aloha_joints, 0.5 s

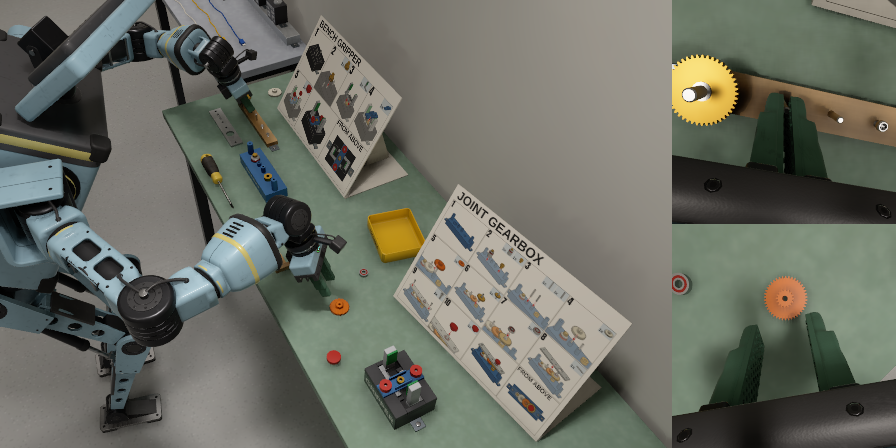R joints 119 65 -86 97 -109 83 60, 585 -440 80, 32 -18 -93, -46 -89 1, 33. L joints 94 48 -61 110 -123 95 63, 562 267 37, 34 7 -94, 19 -98 0, 4. Torso joints 350. Base. Camera 358 -1254 1184, 20 65 -74, 96 -29 0
[1.646, 0.842, -1.060, 1.911, -2.139, 1.657, 1.098, 0.03, 2.081, 1.129, -1.493, 1.686, -1.903, 1.442, 1.049, 0.30, 0.350, 0.000, 0.000, 0.000]

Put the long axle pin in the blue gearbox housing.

[1.647, 0.842, -1.059, 1.912, -2.137, 1.659, 1.098, 0.00, 2.057, 1.124, -1.502, 1.658, -1.929, 1.418, 1.060, 0.30, 0.350, 0.000, 0.000, 0.000]
